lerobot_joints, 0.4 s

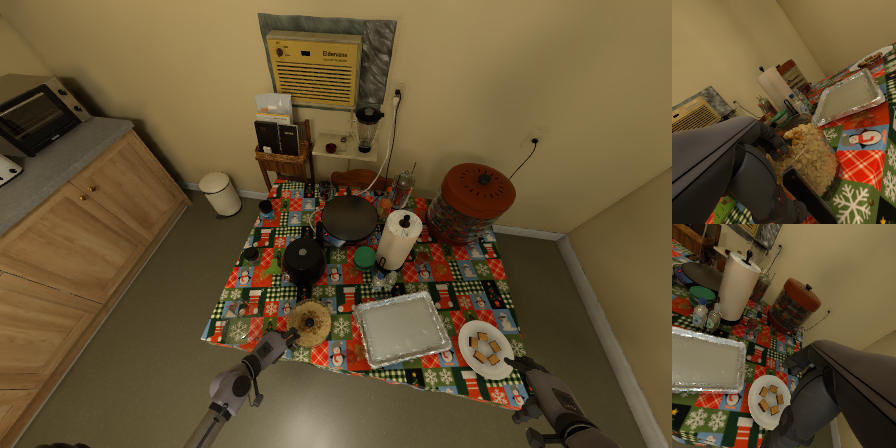R joints -38 64 133 18 -51 52, 360 -386 326, 0 0 -100, 100 0 0, 96, tips 15 -12 123, 26 105 124, 5 106 125, -16 106 122, -40 102 103. L joints -39 7 110 58 -21 -61, 269 216 111, 35 -14 -93, -86 35 -38, 64, tips 15 -8 125, 24 -87 126, 5 -86 125, -11 -40 66, -27 -38 60. Torso joints 733. Base. Head 20 55. Camera 228 25 995, 54 20 -82, 34 -94 0
{"right_j1.pos": -37.8, "right_j2.pos": 63.8, "right_j3.pos": 133.1, "right_j4.pos": 17.5, "right_j5.pos": -51.3, "right_j6.pos": 51.8, "right_grip.pos": 100, "right_thumb_x.pos": 15.0, "right_thumb_y.pos": -12.0, "right_thumb_z.pos": 123.1, "right_index_x.pos": 25.9, "right_index_y.pos": 105.4, "right_index_z.pos": 124.4, "right_middle_x.pos": 5.0, "right_middle_y.pos": 106.3, "right_middle_z.pos": 125.3, "right_ring_x.pos": -16.1, "right_ring_y.pos": 106.2, "right_ring_z.pos": 121.7, "right_little_x.pos": -39.7, "right_little_y.pos": 102.0, "right_little_z.pos": 103.2, "left_j1.pos": -38.7, "left_j2.pos": 7.0, "left_j3.pos": 109.6, "left_j4.pos": 58.5, "left_j5.pos": -21.4, "left_j6.pos": -61.1, "left_grip.pos": 66, "left_thumb_x.pos": 15.0, "left_thumb_y.pos": -7.7, "left_thumb_z.pos": 124.6, "left_index_x.pos": 24.1, "left_index_y.pos": -86.6, "left_index_z.pos": 125.7, "left_middle_x.pos": 5.0, "left_middle_y.pos": -86.3, "left_middle_z.pos": 125.4, "left_ring_x.pos": -11.3, "left_ring_y.pos": -40.2, "left_ring_z.pos": 66.3, "left_little_x.pos": -27.0, "left_little_y.pos": -37.5, "left_little_z.pos": 60.0, "t1.pos": 732.6, "forward.pos": 0.0, "left.pos": 0.0, "turn_left.pos": 0.0, "pan.pos": 20.0, "tilt.pos": 55.0}

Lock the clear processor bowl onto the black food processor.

{"right_j1.pos": -37.8, "right_j2.pos": 63.8, "right_j3.pos": 133.1, "right_j4.pos": 17.6, "right_j5.pos": -51.2, "right_j6.pos": 51.8, "right_grip.pos": 100, "right_thumb_x.pos": 15.0, "right_thumb_y.pos": -12.0, "right_thumb_z.pos": 123.1, "right_index_x.pos": 25.9, "right_index_y.pos": 105.4, "right_index_z.pos": 124.4, "right_middle_x.pos": 5.0, "right_middle_y.pos": 106.3, "right_middle_z.pos": 125.3, "right_ring_x.pos": -16.1, "right_ring_y.pos": 106.2, "right_ring_z.pos": 121.8, "right_little_x.pos": -39.7, "right_little_y.pos": 102.0, "right_little_z.pos": 103.2, "left_j1.pos": -37.6, "left_j2.pos": 6.9, "left_j3.pos": 108.0, "left_j4.pos": 59.7, "left_j5.pos": -21.3, "left_j6.pos": -62.6, "left_grip.pos": 61, "left_thumb_x.pos": 15.0, "left_thumb_y.pos": -11.0, "left_thumb_z.pos": 124.6, "left_index_x.pos": 24.1, "left_index_y.pos": -83.5, "left_index_z.pos": 125.7, "left_middle_x.pos": 5.0, "left_middle_y.pos": -82.3, "left_middle_z.pos": 125.2, "left_ring_x.pos": -11.3, "left_ring_y.pos": -40.0, "left_ring_z.pos": 66.6, "left_little_x.pos": -27.0, "left_little_y.pos": -37.5, "left_little_z.pos": 60.5, "t1.pos": 732.6, "forward.pos": 0.0, "left.pos": 0.1, "turn_left.pos": 0.0, "pan.pos": 20.0, "tilt.pos": 55.0}
